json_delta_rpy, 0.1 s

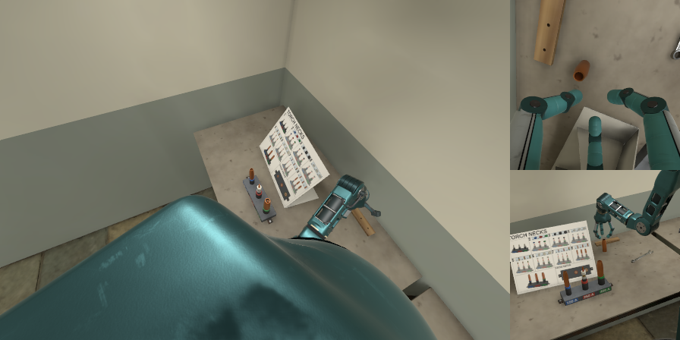R 532 21 132, 2 2 -100, -88 47 -1, 39, tips 0 -28 153, 24 14 152, -24 14 152. Base. Camera 74 53 867, 34 40 -85, 76 -65 0

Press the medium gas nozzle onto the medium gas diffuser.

{"arm": {"position": {"x": 6.4, "y": -5.8, "z": -7.1}, "rotation": {"roll": -0.4, "pitch": 0.3, "yaw": -1.0}}}
